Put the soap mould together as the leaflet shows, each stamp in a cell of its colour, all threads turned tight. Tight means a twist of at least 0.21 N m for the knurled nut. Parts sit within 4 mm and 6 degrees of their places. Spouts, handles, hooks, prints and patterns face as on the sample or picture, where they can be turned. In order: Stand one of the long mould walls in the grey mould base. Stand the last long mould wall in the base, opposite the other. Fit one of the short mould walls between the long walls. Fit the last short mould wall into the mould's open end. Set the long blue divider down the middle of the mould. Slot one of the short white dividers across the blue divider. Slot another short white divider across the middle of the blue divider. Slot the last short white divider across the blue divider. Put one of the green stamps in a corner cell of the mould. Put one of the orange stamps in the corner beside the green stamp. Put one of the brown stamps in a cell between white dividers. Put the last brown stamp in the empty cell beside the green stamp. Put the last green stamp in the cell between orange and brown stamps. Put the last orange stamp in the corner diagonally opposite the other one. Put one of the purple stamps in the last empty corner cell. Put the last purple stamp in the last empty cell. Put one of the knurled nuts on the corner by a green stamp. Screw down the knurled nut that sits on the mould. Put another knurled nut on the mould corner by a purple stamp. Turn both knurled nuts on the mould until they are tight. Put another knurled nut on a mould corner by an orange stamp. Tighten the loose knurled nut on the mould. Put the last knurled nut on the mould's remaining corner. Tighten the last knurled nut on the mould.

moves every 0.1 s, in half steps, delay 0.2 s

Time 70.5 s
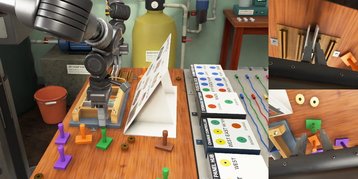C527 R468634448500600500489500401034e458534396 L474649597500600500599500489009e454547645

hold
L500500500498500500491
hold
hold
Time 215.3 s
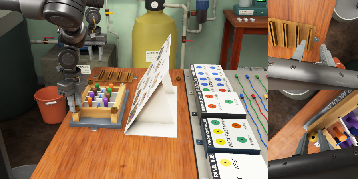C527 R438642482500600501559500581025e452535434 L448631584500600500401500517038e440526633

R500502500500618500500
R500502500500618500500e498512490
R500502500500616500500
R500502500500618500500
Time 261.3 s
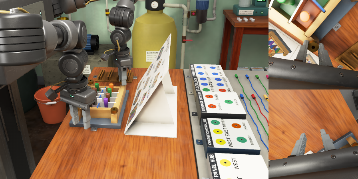C527 R452630437500600500418500557038e438542382 L482642537500600500475500597027e496544589

hold
hold
hold
hold
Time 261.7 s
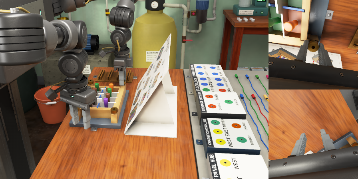C527 R452630437500600500418500557038e438542382 L482642537500600500519500598027e496544589

L502500500500500500510
hold
hold
hold
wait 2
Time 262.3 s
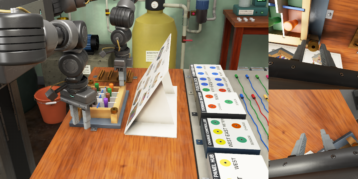C527 R452630437500600500418500557038e438542382 L482642537500600500519500598037e496544589

L498498498500476500500
L500500498500436500500
L500500500500402500500
L500500502500386500500e498500500
L498500502500382500500
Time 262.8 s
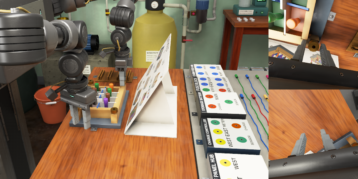C527 R452630437500600500418500557038e439542382 L482642537500600500501500600037e496544589

L500500500500382500500
L500500500500384500500
L500500500500384500500e500500498
L500500500500384500500
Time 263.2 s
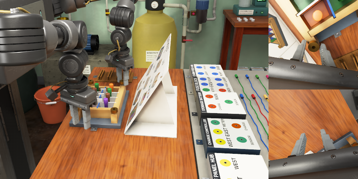C527 R452630437500600500418500557038e438542382 L482642537500600500431500572037e496545589

L500498500500384500500
L500500500500384500500
L500500500500384500500e500500500
L500500500500384500500
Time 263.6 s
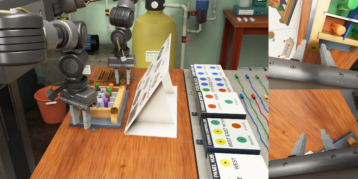C527 R452630437500600500418500557038e438542382 L482642537500600500400500502037e496545590

L500500500500384500500
L498500500500384500500
L498500500500384500500e500498498
L500500500502384500500
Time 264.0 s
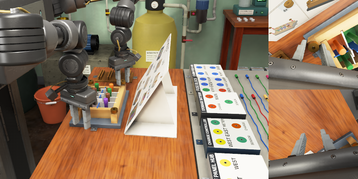C527 R452630437500600500418500557038e438542382 L482642537500600500427500431037e496546590

L500500500502382500500
L500498498500382500500
L500500500500384500500e501502504
L500500502500384500500
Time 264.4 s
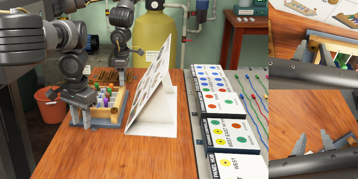C527 R452630437500600500418500557038e438542382 L482642537500600500497500400037e496546589

L500500500500384500500
L500500500500384500500e500500500
L500500498500384500500
L500500500500384500500
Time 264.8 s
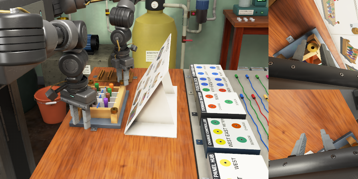C527 R452630437500600500418500557038e438542382 L482642537500600500569500427037e496547590

L498500500500384500500
L500500500500406500500e500498500
L500500500500448500500
hold
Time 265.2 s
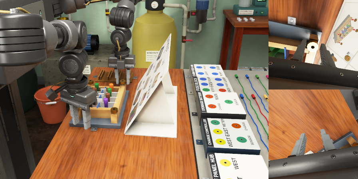C527 R452630437500600500418500557038e438542382 L482642537500600500600500498037e496547590

hold
L500498500500502500463
hold
L500500500
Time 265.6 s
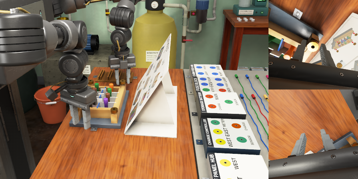C527 R452630437500600500418500557038e438542382 L482642537500600500598500520037e496547590

hold
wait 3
L502502502
L502502502500524500500
L502502502500564500500
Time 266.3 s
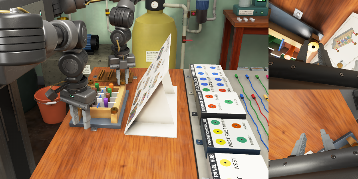C527 R452630437500600500418500557038e438542382 L482642537500600500598500520025e496547590

L502502502500600500500
L502502502500614500500
L502502502500618500500e500496500
L502502502500620500500
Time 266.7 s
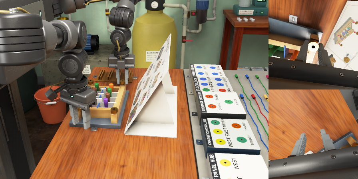C527 R452630437500600500418500557038e438542382 L482642537500600500599500484025e496547590

L502502502500618500500
L504502501500616500500e500496500
L504502501500616500500
L504502499500618500500
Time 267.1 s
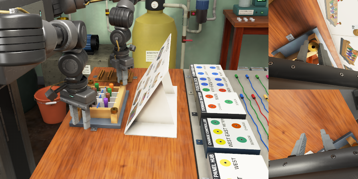C527 R452630437500600500418500557038e438542382 L482642537500600500558500419025e496547590

L504502499500618500500e500498502
L504502499500618500500
L504502499500618500500
L504502499500618500500e500496502
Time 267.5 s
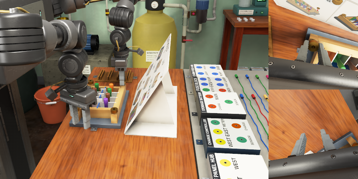C527 R452630437500600500418500557038e438542382 L482642537500600500485500401025e496546589

L503502497500618500500
L503502497500618500500
L503502497500618500500e500496500
L503502497500620500500
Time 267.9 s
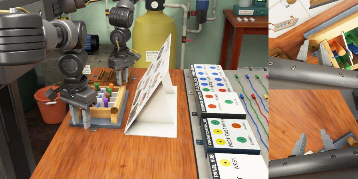C527 R452630437500600500418500557038e438542382 L482642537500600500419500441025e496545589

L503502497500618500500
L502502498500616500500
L501500496500618500500e502494498
L501500496500618500500
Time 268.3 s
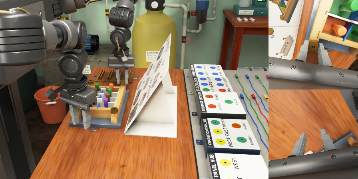C527 R452630437500600500418500557038e438542382 L482642538500600500401500515025e496545590

L501500496500620500500
L502500498500618500500e499496496
L500500498500618500500
L500500498500618500500
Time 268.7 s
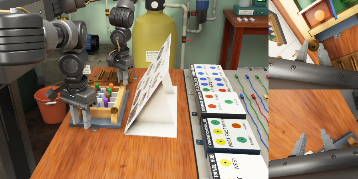C527 R452630437500600500418500557038e438542382 L482642537500600500441500581025e496545589

L500500498500594500500
L500500498500552500500
hold
hold
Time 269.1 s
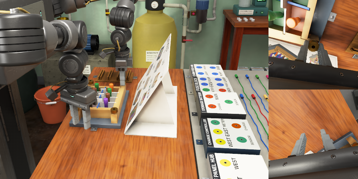C527 R452630437500600500418500557038e438542382 L482642537500600500512500599025e496544589

hold
L500500500500500500512
hold
hold
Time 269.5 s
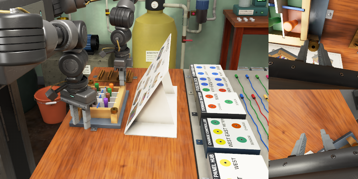C527 R452630437500600500418500557038e438542382 L482642537500600500519500598025e496544589

hold
L500500500500476500500
L500500500500434500500e500496498
L500500500500400500500
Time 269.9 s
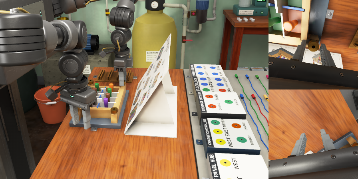C527 R452630437500600500418500557038e438542382 L482642537500600500519500598037e496544589

L500498500500386500500
L498500498500382500500
L498500500500382500500e501500496
L500500500500384500500
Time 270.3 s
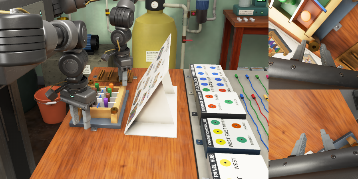C527 R452630437500600500418500557038e438542382 L482642537500600500455500590037e496544589

L502498500500384500500
L500500500500382500500
L500500502500382500500e498500502
L498500500500384500500
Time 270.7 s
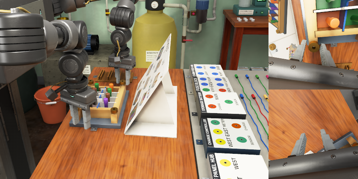C527 R452630437500600500418500557038e439542382 L482642537500600500405500532037e496545589

L498500500500386500500
L500498500500384500500
L500500500500382500500e500500500
L500500500500382500500
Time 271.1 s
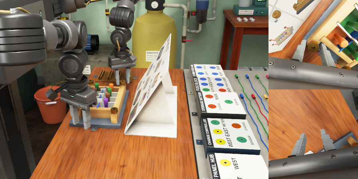C527 R452630437500600500418500557038e438542382 L482642537500600500410500456037e496545589

L500500500500384500500
L500500500500386500500
L500500500500384500500e500500500
L500500500502382500500
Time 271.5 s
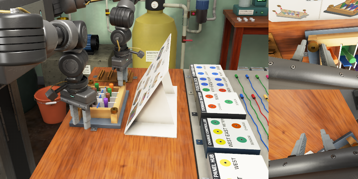C527 R452630437500600500418500557038e438542382 L482642537500600500468500405037e496546590

L500500500502384500500
L500500500500384500500
L500500500500384500500e500500502
L500500500500386500500
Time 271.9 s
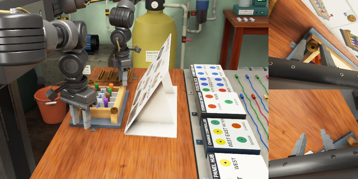C527 R452630437500600500418500557038e438542382 L482642537500600500545500411037e496546589

L500500500500384500500
L498500500500384500500e500502500
L500498500500382500500
L500498500500384500500
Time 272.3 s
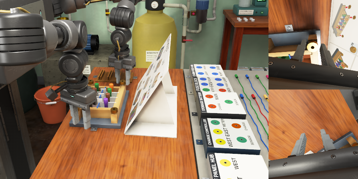C527 R452630437500600500418500557038e438542382 L482642537500600500595500468037e496547590

L500500500500384500500e500502498
L498500500500406500500
L500500500500448500500
hold
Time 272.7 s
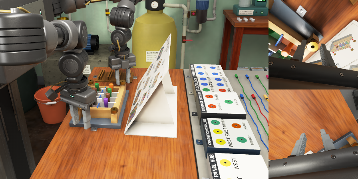C527 R452630437500600500418500557038e438542382 L482642537500600500590500544037e496547590

L500500500
L498500500500502500463
hold
L500500500500500500500
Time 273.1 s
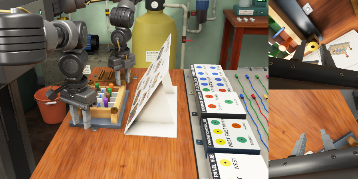C527 R452630437500600500418500557038e439542382 L482642537500600500583500556037e496547590

hold
hold
hold
hold
L502502500
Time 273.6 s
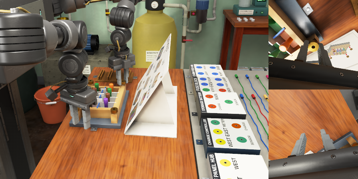C527 R452630437500600500418500557038e438542382 L482642537500600500583500556025e496547590

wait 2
L502502500500524500500
L502502500500566500500
L502502500500600500500
L502502500500614500500e500496498
L502502500500618500500
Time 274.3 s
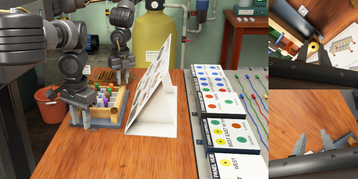C527 R452630437500600500418500557038e439542382 L482642537500600500595500532025e496548590

L502502500500618500500
L502502500500618500500e500496500
L502502500500618500500
L502502500500616500500
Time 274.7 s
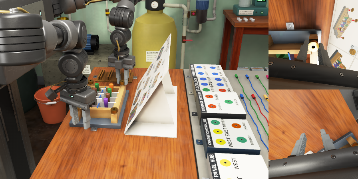C527 R452630437500600500418500557038e438542382 L482642537500600500590500456025e496547590

L502502500500620500500e502498498
L504502499500620500500
L504502499500618500500
L504502499500618500500e500496498
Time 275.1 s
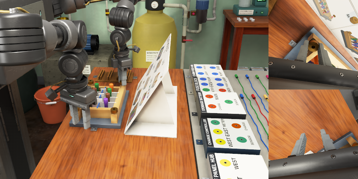C527 R452630437500600500418500557038e438542382 L482642537500600500533500405025e496547590

L504502499500616500500
L504502499500618500500
L504502499500618500500
L503502497500618500500e500496500
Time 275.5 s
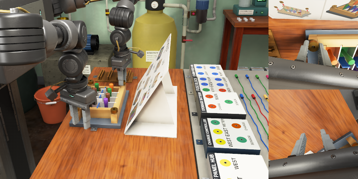C527 R452630437500600500418500557038e438542382 L482642537500600500457500410025e496546589

L503502497500618500500
L503502497500618500500
L502502498500618500500e502496498
L502502498500616500500
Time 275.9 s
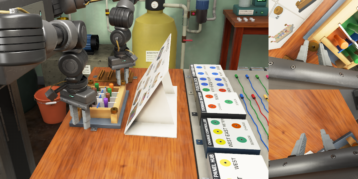C527 R452630437500600500418500557038e438542382 L482642537500600500405500467025e496545589

L502502498500616500500
L502502498500618500500
L502502498500618500500e500496498
L502500498500616500500
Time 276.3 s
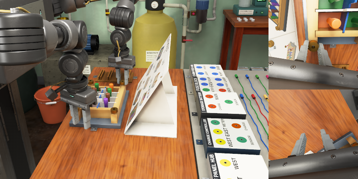C527 R452630437500600500418500557038e438542382 L482642537500600500410500544025e496545589

L502500498500616500500
L502500498500618500500
L502500498500618500500e501494494
L500500498500594500500
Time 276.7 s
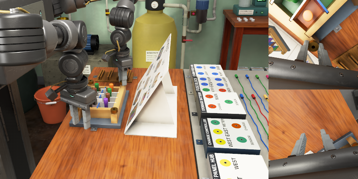C527 R452630437500600500418500557038e438542382 L482642537500600500467500595025e496545589

L500500498500552500500
hold
hold
hold
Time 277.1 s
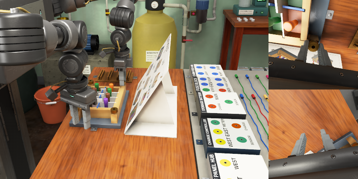C527 R452630437500600500418500557038e438542382 L482642537500600500519500598025e496544589

L500500500500500500512
hold
hold
L500500500
L500500500500476500500
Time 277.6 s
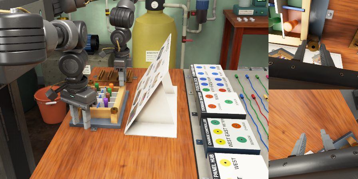C527 R452630437500600500418500557038e438542382 L482642537500600500519500598037e496544589

L500500500500434500500
L500500500500400500500
L500500500500388500500e500498498
L500500500500384500500
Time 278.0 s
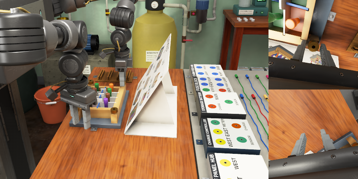C527 R452630437500600500418500557038e438542382 L482642537500600500501500600037e496544589

L500498500500384500500
L500498500500384500500
L500500500500382500500e500500500
L500500500500384500500
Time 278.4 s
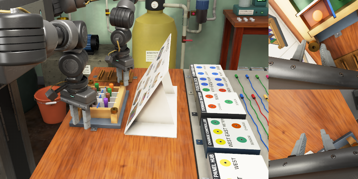C527 R452630437500600500418500557038e438542382 L482642537500600500432500573037e496545589

L500500500500382500500
L498500500500384500500
L498500502500384500500e500502498
L500500500500384500500
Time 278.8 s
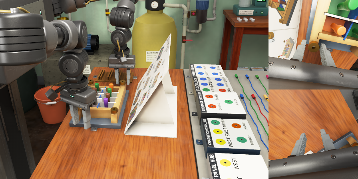C527 R452630437500600500418500557038e438542382 L482642537500600500400500503037e496545589

L500500500500384500500
L500500500500382500500
L500500500500382500500e499500496
L500500500500384500500
